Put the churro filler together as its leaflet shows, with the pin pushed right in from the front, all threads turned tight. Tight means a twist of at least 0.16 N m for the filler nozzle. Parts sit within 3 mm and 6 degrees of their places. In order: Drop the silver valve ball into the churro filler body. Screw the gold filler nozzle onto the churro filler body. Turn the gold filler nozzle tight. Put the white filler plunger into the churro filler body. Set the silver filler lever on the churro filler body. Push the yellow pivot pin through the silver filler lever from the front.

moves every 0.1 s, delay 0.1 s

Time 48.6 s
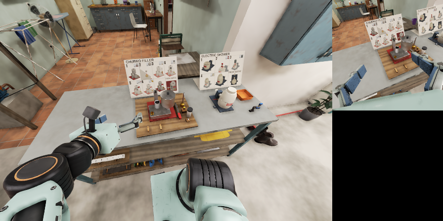C549 R456588318509549587599487496138e510529198

hold
B500501500
B500505500
B500509500
B499514500
B499519500
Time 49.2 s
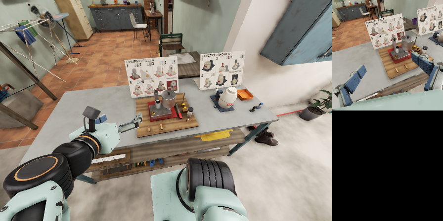C549 R456588318509549587599487496138e509529198

B499523500
B499526500
B499529500
B499532501
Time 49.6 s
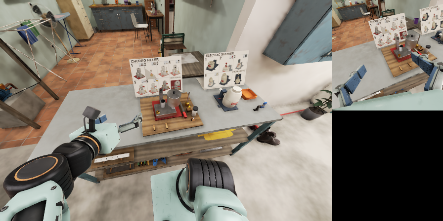C549 R456588318509549587599487496138e509529198

B499534501
B499535500
B499536500
B498537500
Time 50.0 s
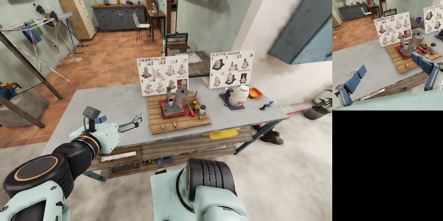C549 R456588318509549587599487496138e508529198

B498537500
B499536500
B499534500
B499532500
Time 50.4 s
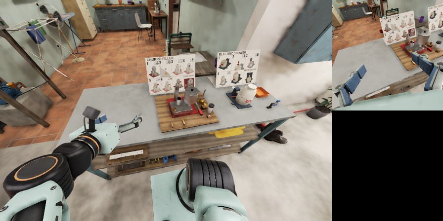C549 R456588318509549587599487496138e509529198

B499530501
B499528501
B499524500
B499520500
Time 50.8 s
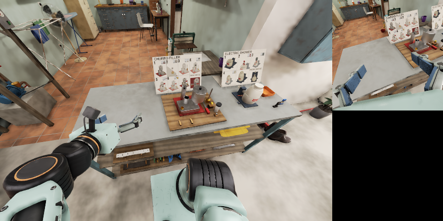C549 R456588318509549587599487496138e509529198

B499516500
B499511500
B500507500
hold
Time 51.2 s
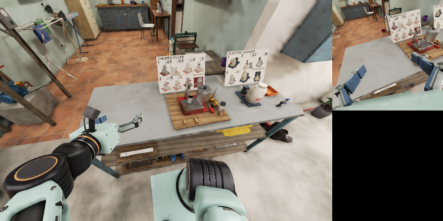C549 R456588318509549587599487496138e510529198

hold
hold
hold
hold
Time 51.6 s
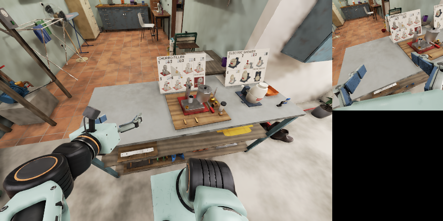C549 R456588318509549587599487496138e510529198

R497483491505496498495e517495501
R493464480509493495486e535488504
R492446470513491495500e544490504
R490434465515491496484e547495503
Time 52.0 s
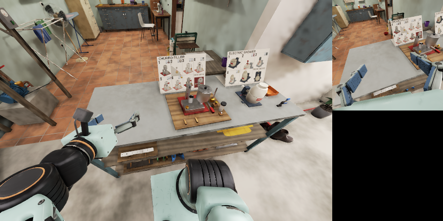C549 R454578312505541591599483502125e523526199

R490427462514493498500e541500501
R491427462511495501486
R489428462509497505500
R488428461508497508486
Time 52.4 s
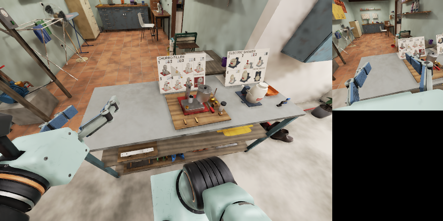C549 R450547295494524597598481510105e538526200

R485428459506496510500
R484429459505495511486
R484431459505494512500e495501497
R484432459504493513487e493501498
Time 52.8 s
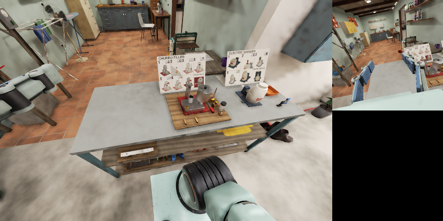C549 R443516278485515598599496516085e539526200

R488432459503491514500
R493434462503491514489
R500436466503491514500e501491509
R506440469502491514490
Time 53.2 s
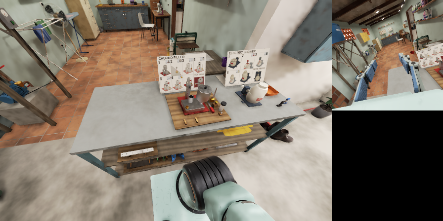C549 R439487261470508595595515528068e537523203

R513443475501491513500
R519447480500492512489
R524451486500493511500e510488518
R529454492499494511490e511488520
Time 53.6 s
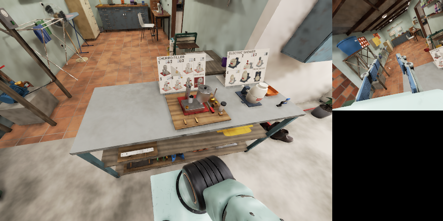C549 R445463250457501590586532540051e540518210

R534459500497495510500
R538464506496496508494
R541470514496498507500
R542477522495499505500
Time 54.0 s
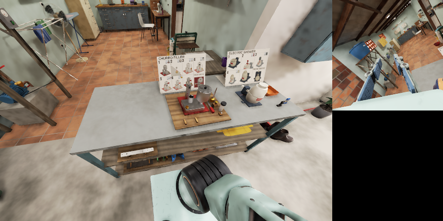C549 R461446251450500587577545544040e545514218

R542486530493501503500
R542495537491502501500
R540505542490503498500
R538513545489504495500
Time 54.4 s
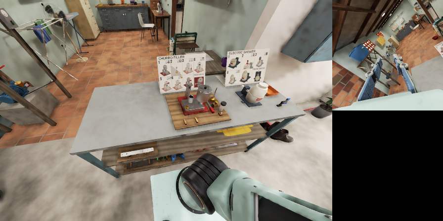C549 R479441265450508586576553538040e553511227

R536524549487506493500e514498515
R534534552486507491500e515500513
R535543552485507489500e518502513
R535549551484507489500e518503511
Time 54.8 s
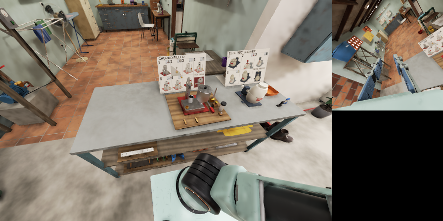C549 R495453286459530586584550522040e561511234

R535554550484508489500
R534558548485509490500
R534559546486509491500
R534560545487509493500
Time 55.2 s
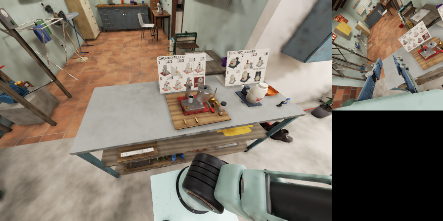C549 R510476308474554580592539503040e570515237

R533561545488510495500
R533561545490511496500
R534561545493511497500
R534560545495511498500
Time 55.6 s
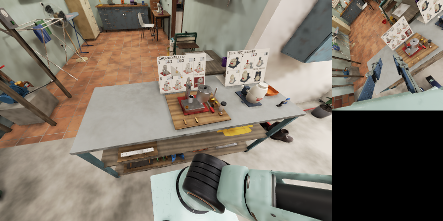C549 R524503328490568572593532483040e577519236

R533559545496510499500
R532560547498510499500e507505500
R533560547500510499500e505504501
R532559546501509499500e501500501
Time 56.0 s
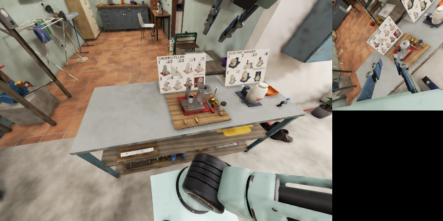C549 R538529349501572569590529468040e580521236

R531558545502507498500e498497503
R532560544503505496500e495494506
R533562541504503494500e492491509
R533563538505501492500e488487513
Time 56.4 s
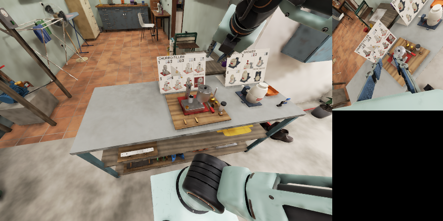C549 R552555369511570570588526460040e578518240

R533564534504498489500e482483518
R533563529503494486500e475480524
R531555519501491484500e474481524
R528546509500490484500e477484523
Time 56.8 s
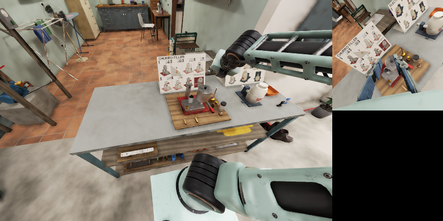C549 R567583383519565574593512466040e569510250

R530543501499488483500e506500518
R534548495497484480500e541522508
R541554490496480479500e559540498
R542555484499480486500e565555481
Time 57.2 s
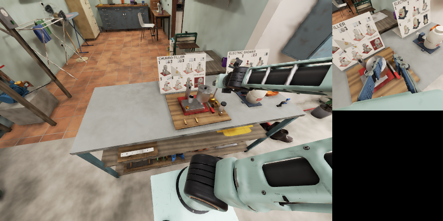C549 R581603384520561577598484487040e582518254

R540554480503482494500e560565467
R537551480505482505500
R531544484504482516500
R522533487500484518500
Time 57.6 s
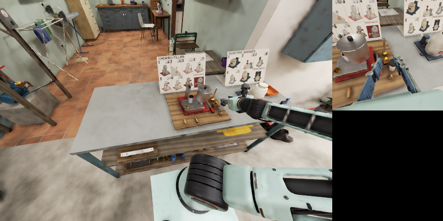C549 R598625377498556583597482515040e601541244

R513523491496488514500e502494526
R505511495495493508500e499491523
Re498494511
R500500500
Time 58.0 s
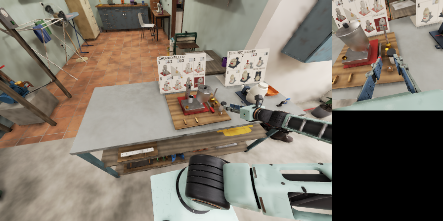C549 R603634373475557578595500530040e602540251

hold
R500500500500500500497
R499504501
R498511502500500500494
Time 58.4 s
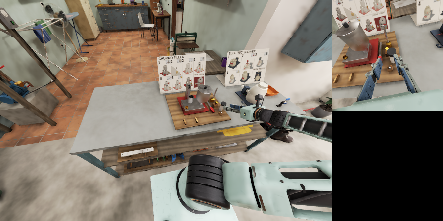C549 R603634373475557578595500530037e602540252

R496518504
R495521505500500500497
R495522505
R496521504500500500497
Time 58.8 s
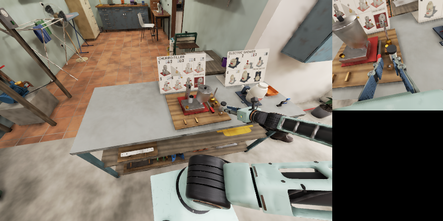C549 R601642375475557578595500530029e607548253

R496520503
R498517503
R499513502
R499510500499500499500
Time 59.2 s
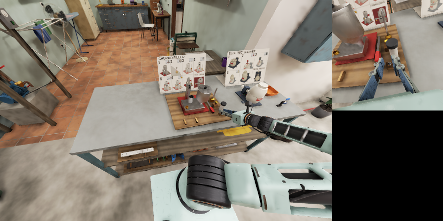C549 R600650377475557578595500530026e610555254

R500506500
R500502500500500500497
R500500500
R499499500500500500490
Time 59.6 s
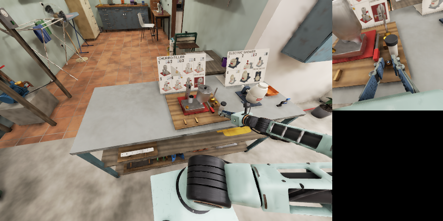C549 R600652377475557578595500530023e611556254

R500500500500500500486
R500500500
hold
hold
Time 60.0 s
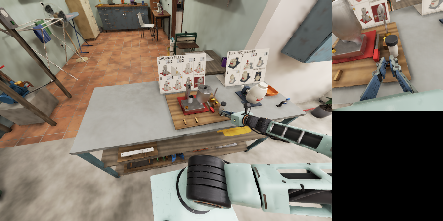C549 R600652377475557578595500530013e611556254

R500500500500500500496
R500500500500500500504
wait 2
R498494500500499500500
R495488500500497500500
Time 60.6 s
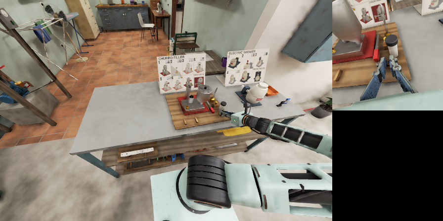C549 R600652377475557578595500530013e610555254

R485487500500494500500
R473489500500492500500
R460491500500490500500
R452492500500489500500
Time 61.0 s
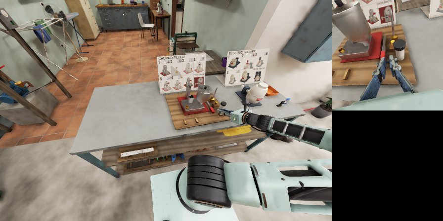C549 R591646376468557575592499539013e608550257

R448492501500488501500
R448492503500488501500
R449492505500489500500
R448491507500489500500
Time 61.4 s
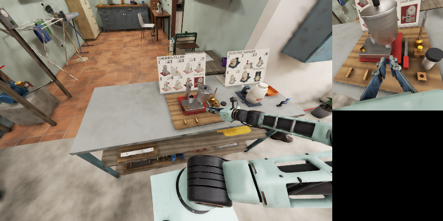C549 R569643377455557569584500554013e606546263

R450490509500488500500
R453490512500488500500
R461492513500490500500
R468495512500492501500
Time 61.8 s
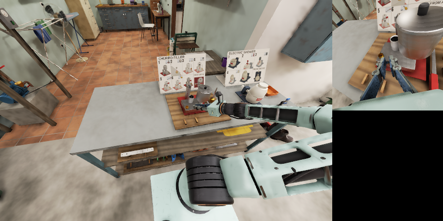C549 R547639382445558560573500568013e603542275

R479499509500493501500
R487501506500495500500
R495501503
R499501501
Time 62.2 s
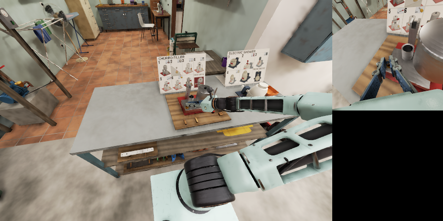C549 R539638385439558555567500574013e602543282

R500500500
hold
R500501500
R499506501
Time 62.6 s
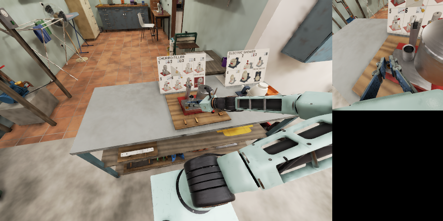C549 R539638385439558555567500574013e602543282

R498511501
R498511501
R499508500
R500504500
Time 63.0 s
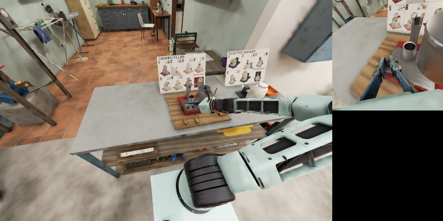C549 R538643386439558555567500574013e604547283

hold
hold
hold
R500500500500500500514
hold
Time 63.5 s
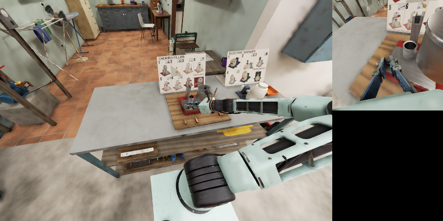C549 R538643386439558555567500574014e604547283

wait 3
R500500500
hold
hold
R500492500501498497500
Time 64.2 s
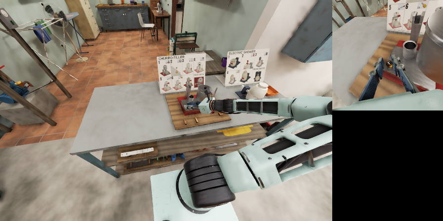C549 R538643386439558555567500574027e604547283

R501483499504494493500
R502474497508488486500
R506467496512481478503
R509461494513476474500
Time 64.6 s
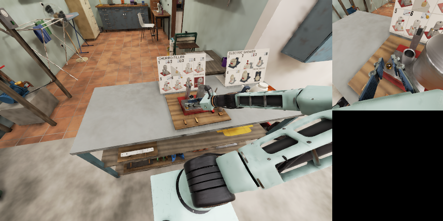C549 R540632384443564551551478583030e595533281

R512460494513473472503
R516462496513472473500
R520463498513470474503
R524467501511469475500
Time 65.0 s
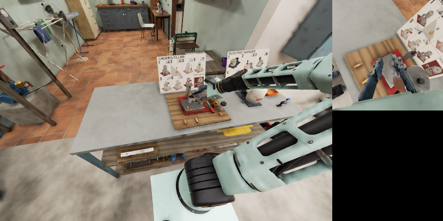C549 R547615382452576543498450586036e581518276

R527471504510468476504
R529476509509467477500
R532481514508466478503
R534488519507465478500
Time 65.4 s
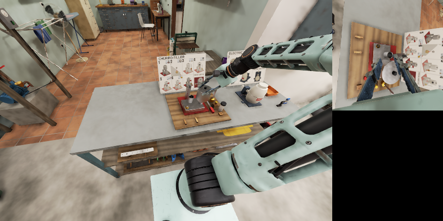C549 R559604386462586533441450563043e580518279

R534494522506465479503
R533498525505464480500
R533502527504464481504
R532507528502463482500
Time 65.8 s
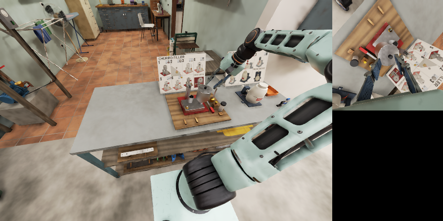C549 R574603396474594523406470515051e586528293

R530510528501462483503
R527513529500461485500
R525516528499462486504
R523520525498462486500
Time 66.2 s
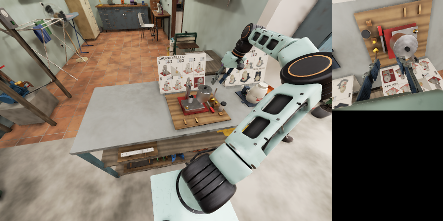C549 R586607408486598511409491459058e585542314

R519521521497463488500
R512522515496468490500
R507521510497474492500
R504516506498481495500
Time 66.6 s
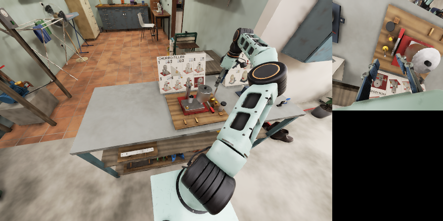C549 R592615415496600502435499424058e580552326

R502511502498488497500
R500507501
R500502500500499499503
R500500500501500499503
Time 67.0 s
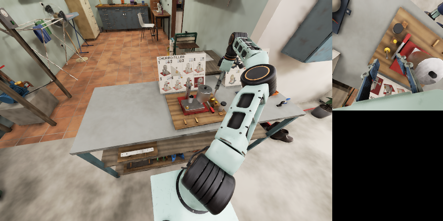C549 R593619416500600500448500415058e578556330

hold
hold
hold
R500508500500500501494
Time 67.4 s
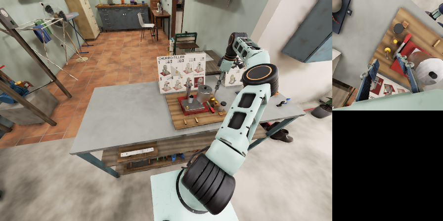C549 R593619416501600500448501415061e579555329

R500517500500500501488
R500528501e504506500
R499535501
R499538500
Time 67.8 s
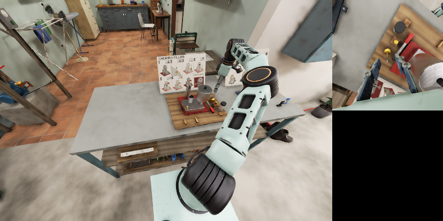C549 R593630416500600500448500415049e581558329

R500539500
R501537500
R500535500500500499496
R500528500
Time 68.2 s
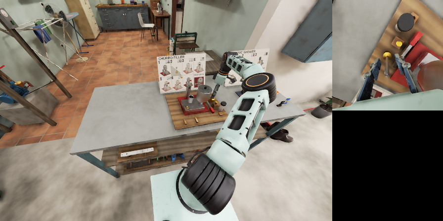C549 R593647416500600500448500415049e583565329

R500521500500500500494
R500514500
R500510500
hold
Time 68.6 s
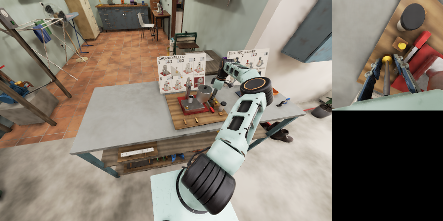C549 R593654416500600500448500415043e584568330

hold
hold
R500500500500500500476
hold
hold
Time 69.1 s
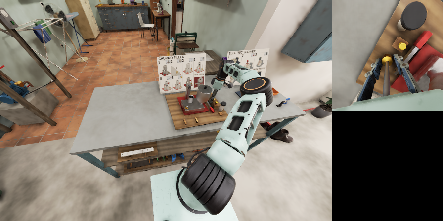C549 R593654416500600500448500415036e584568330

hold
hold
hold
hold
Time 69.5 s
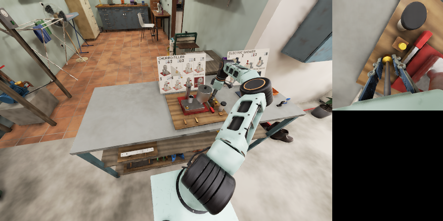C549 R593654416500600500448500415031e584568330

hold
R500492500
R500481499500498500500
R501469495500490500500
